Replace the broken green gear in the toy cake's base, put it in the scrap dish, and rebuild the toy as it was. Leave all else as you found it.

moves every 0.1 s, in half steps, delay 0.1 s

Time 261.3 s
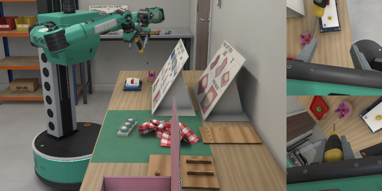C520 R490595715537580547450560437029e396571637 L487598736478579442406498533074e518568858

R497500501 L519444424486534504495
L510468425488526504500
L499490434491518503500
L486514447496510501500e509510446
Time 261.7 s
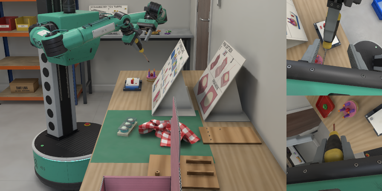C520 R491595715540575553455566440029e394575636 L492586722461572443417499555062e522568843

L478532459498504499500e506508458
L478530472
L483522482
L492512493
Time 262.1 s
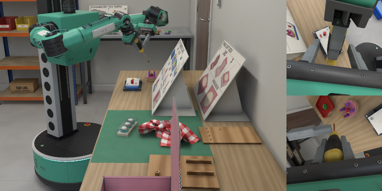C520 R490595715540575552455566440029e394575636 L488591712458571443420500559062e524570834

hold
L497498501
L497498501500500500460
L497498501500500500460
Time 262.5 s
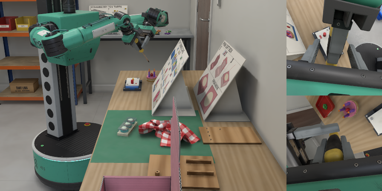C520 R490595715540575552455566440029e394575636 L488593711458571443419500559062e524570833

L497498501500500500460
L497498501500500500461
L498498499
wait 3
R497498501500498500531
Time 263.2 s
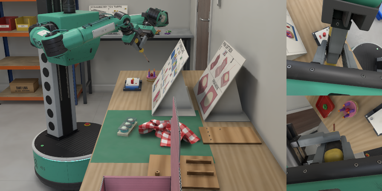C520 R490595715540575552455566440029e394575636 L487593711458571443419500559033e524571833

hold
hold
hold
R494488494
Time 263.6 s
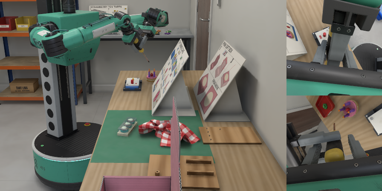C520 R490595715540575553456566439060e394575636 L488593711458571443419500559033e524571833

R483470482e482484492
R473452468
R466438457
R465440459 L511500504502486501500
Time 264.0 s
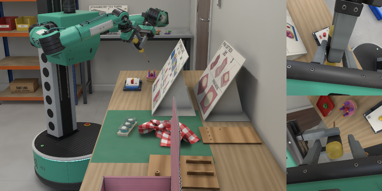C520 R488589711540575553456566439060e390572634 L487593711458571443419500559033e524570833

R473450468 L537506508508462503500
R485470482 L557510512514444502500
R494488494 L566512516516436503500e492464529
L568514516516434503500e492460525
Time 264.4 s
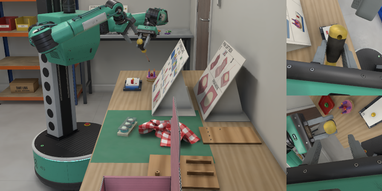C520 R482579704540575553456566439060e384569632 L495594712471573438408495538033e523568837

R497498501 L570512519516434503500e492464516
R502504507496488501507 L569512521518434504500e494468500
R510518514487466500500 L567512520517432506500e496470494
R515530520482448503512 L567514520515432505500e496472486
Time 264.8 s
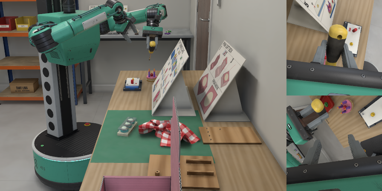C520 R482580705536577553460564435067e388569634 L512598716502581442402490483033e521558840

R517532520480442502500 L566514522516434503500e497474478
R517530520479440501507 L565512526516434503500e497474472
R515528520479440501500 L563510525516434503500
R517528518479440501506 L561510526516434503500
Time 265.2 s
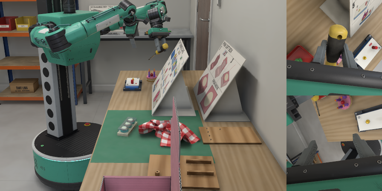C520 R486587708514584553488554417080e400570639 L525601721522587456419491442033e520554838

R518530516479440501500 L561512526518432504500
R518530516479440501506e566488555 L561512526515432507500
R518530514479442499500e562486556 L561512524508430509500e499492460
R522532516481438494500e556492554 L563512525501426511500e500498468
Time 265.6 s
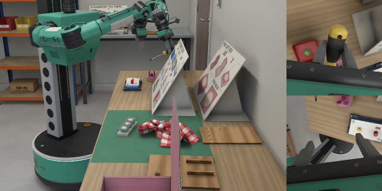C520 R490593712492591540526541413092e415568650 L538604726535592481457497410033e520551830

R526534517484432486500e547500549 L564512523494424513500e504512474
R530534518485430480500e541502543 L564514523491424514500e504518480
R534536520487428477500e535504541 L564514523489422515500e504516480
R534536520487426477500 L564512523489422515500e504516474
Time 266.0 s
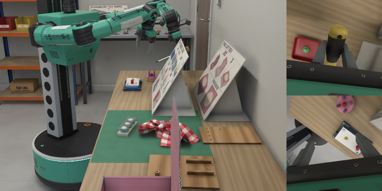C520 R497601715485596522569526432092e425567661 L553607731531595497513493401033e521552824

R534538520487426477500 L563512521489422513500
R532548519486430479500 L563512519489422513500
R530562518487436481500 L563514519489422515500
R523564512490452484500 L563514519489422515500e502524463
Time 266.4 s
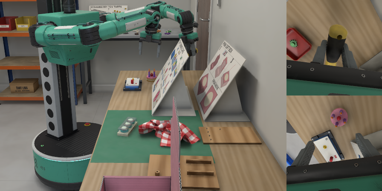C520 R504610719494600505597507477092e431569667 L568611736518598504567490426033e522556820

R511558506 L563516519489420513500e502524454
R498540499 L558530517492426512500e503536453
R496518499 L550554514492436512500e502548456
L535566509493456508500e501548466
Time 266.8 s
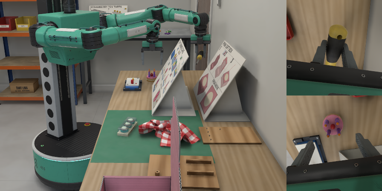C520 R508623721500600500600500498092e432575668 L582616740504600503597497476033e522561812

R497498501500500500500 L513562504497480503500e499540483
L499544502
L496518501
hold
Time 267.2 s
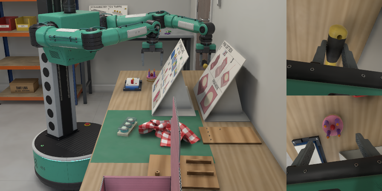C520 R508623721500600500600500498092e432575668 L587629741499600500600501497033e523569809

hold
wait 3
L496494501
hold
hold
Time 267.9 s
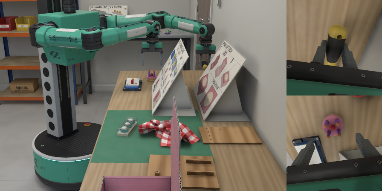C520 R508623721500600500600500498092e432575668 L587630741499600500600501496033e523569809

L496496499
hold
R497500501 L496500499
R496514507 L496520499
R496530513 L496544499
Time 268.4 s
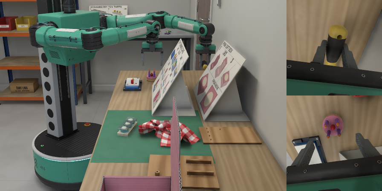C520 R508623721500600500600500498092e432575668 L586630741499600500600501496033e523569809

R496546513e504524506 L496556499
R496554511e503524505 L496554499
R496548505 L496540499499500497500
R497532501 L496524501
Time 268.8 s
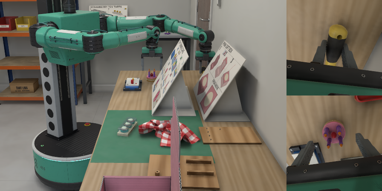C520 R507633724500600500600500498092e433579669 L586641741499600500600501496033e523575808

R496514499 L497508501e500504487
R496502501
hold
hold
